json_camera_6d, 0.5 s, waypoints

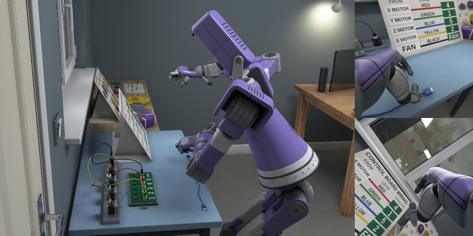R -21 -181 2108, -70 57 44, -72 -51 -48, 14, tips 17 27 106, 17 67 108, 7 43 74, -10 40 66. L 41 167 1998, -13 65 75, 99 13 6, 14, tips 17 -26 107, 17 -67 108, 6 -43 74, -10 -41 66. Base. Camera 843, 3 -95 -32
{"right": {"position": [-0.021, -0.181, 2.108], "rotation": [0.045, 0.645, -0.763, -0.715, -0.513, -0.475], "gripper": 0.014, "thumb": [0.017, 0.027, 0.106], "index": [0.017, 0.067, 0.108], "middle": [0.007, 0.043, 0.074], "ring": [-0.010, 0.040, 0.066]}, "left": {"position": [0.041, 0.167, 1.998], "rotation": [0.062, -0.749, 0.660, 0.990, 0.131, 0.056], "gripper": 0.014, "thumb": [0.017, -0.026, 0.107], "index": [0.017, -0.067, 0.108], "middle": [0.006, -0.043, 0.074], "ring": [-0.010, -0.041, 0.066]}, "base": [0.000, 0.000, 0.000]}

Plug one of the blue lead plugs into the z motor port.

{"right": {"position": [-0.021, -0.181, 2.108], "rotation": [0.045, 0.645, -0.763, -0.715, -0.513, -0.475], "gripper": 0.014, "thumb": [0.017, 0.026, 0.107], "index": [0.017, 0.068, 0.107], "middle": [0.007, 0.043, 0.074], "ring": [-0.010, 0.041, 0.066]}, "left": {"position": [0.062, 0.184, 2.011], "rotation": [-0.067, -0.755, 0.652, 0.995, -0.002, 0.100], "gripper": 0.013, "thumb": [0.017, -0.026, 0.107], "index": [0.017, -0.067, 0.108], "middle": [0.006, -0.044, 0.074], "ring": [-0.010, -0.040, 0.065]}, "base": [0.000, 0.000, 0.000]}
